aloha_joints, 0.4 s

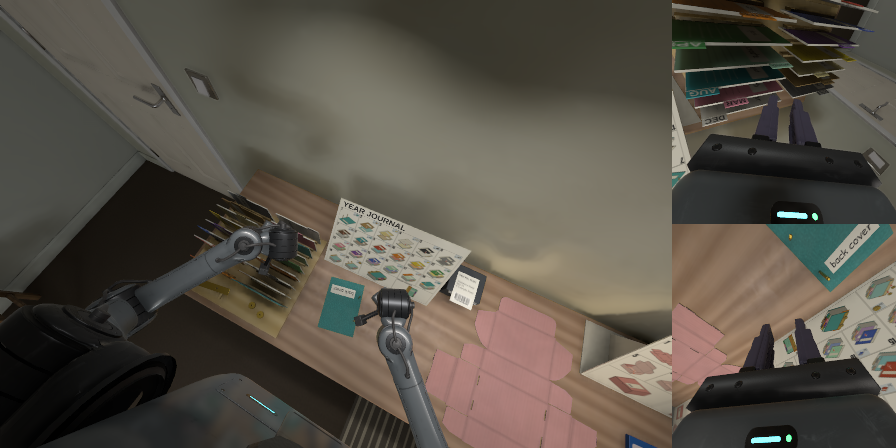R joints -3 14 -45 105 21 -94 52, 323 -88 163, 5 -9 -99, 45 89 -5, 32. L joints -10 34 -20 120 -32 -103 57, 346 329 245, 20 52 -83, -2 85 53, 20. Torso joints 754. Base. Head 29 68. Camera 210 27 982, 33 18 -93, 48 -88 0
[-0.182, 0.596, -0.350, 2.100, -0.552, -1.792, 0.991, 0.21, -0.059, 0.240, -0.781, 1.829, 0.371, -1.647, 0.901, 0.34, 0.754, 0.000, 0.000, 0.000, 0.499, 1.190]

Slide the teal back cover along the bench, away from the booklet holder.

[-0.156, 1.086, -0.662, 2.235, -0.665, -1.549, 1.592, 0.21, -0.001, 0.255, -1.093, 1.735, 0.500, -1.582, 1.227, 0.34, 0.754, 0.000, 0.000, 0.000, 0.499, 1.190]
